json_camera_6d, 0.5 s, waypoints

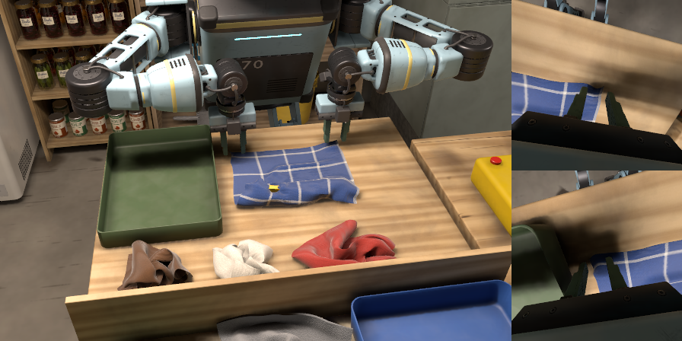R -55 -56 1372, 2 76 65, 99 -11 9, 34. L 206 -88 1400, -1 75 67, 99 -8 10, 34. Base. Camera 832, -1 -78 -62
{"right": {"position": [-0.055, -0.056, 1.372], "rotation": [-0.141, -0.646, 0.750, 0.990, -0.109, 0.093], "gripper": 0.034}, "left": {"position": [0.206, -0.088, 1.400], "rotation": [-0.131, -0.661, 0.739, 0.991, -0.081, 0.103], "gripper": 0.034}, "base": [0.000, 0.000, 0.000]}

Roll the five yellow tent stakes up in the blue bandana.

{"right": {"position": [-0.054, -0.047, 1.381], "rotation": [-0.141, -0.646, 0.751, 0.990, -0.109, 0.092], "gripper": 0.034}, "left": {"position": [0.204, -0.078, 1.409], "rotation": [-0.132, -0.660, 0.739, 0.991, -0.080, 0.105], "gripper": 0.034}, "base": [0.000, 0.000, 0.000]}
